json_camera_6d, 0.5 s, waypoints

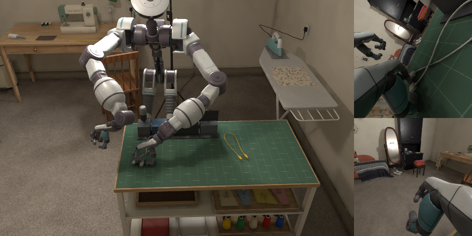R -445 159 1820, -32 92 22, -74 -39 55, 16, tips 24 33 133, 26 83 135, 9 55 93. L -197 268 1887, -14 98 13, 98 15 -9, 15, tips 24 -33 133, 26 -84 135, 9 -54 93. Base. Camera 1319, -1 -81 -58
{"right": {"position": [-0.445, 0.159, 1.820], "rotation": [-0.593, -0.008, -0.805, -0.741, -0.386, 0.550], "gripper": 0.016, "thumb": [0.024, 0.033, 0.133], "index": [0.026, 0.083, 0.135], "middle": [0.009, 0.055, 0.093]}, "left": {"position": [-0.197, 0.268, 1.887], "rotation": [0.109, -0.113, 0.988, 0.985, 0.149, -0.092], "gripper": 0.015, "thumb": [0.024, -0.033, 0.133], "index": [0.026, -0.084, 0.135], "middle": [0.009, -0.054, 0.093]}, "base": [0.000, 0.000, 0.000]}

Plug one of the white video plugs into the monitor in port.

{"right": {"position": [-0.444, 0.159, 1.820], "rotation": [-0.593, -0.009, -0.805, -0.741, -0.386, 0.550], "gripper": 0.015, "thumb": [0.025, 0.033, 0.133], "index": [0.026, 0.083, 0.135], "middle": [0.009, 0.054, 0.092]}, "left": {"position": [-0.186, 0.274, 1.888], "rotation": [0.041, -0.116, 0.992, 0.994, 0.102, -0.029], "gripper": 0.015, "thumb": [0.024, -0.033, 0.133], "index": [0.025, -0.083, 0.135], "middle": [0.009, -0.054, 0.092]}, "base": [0.000, 0.000, 0.000]}
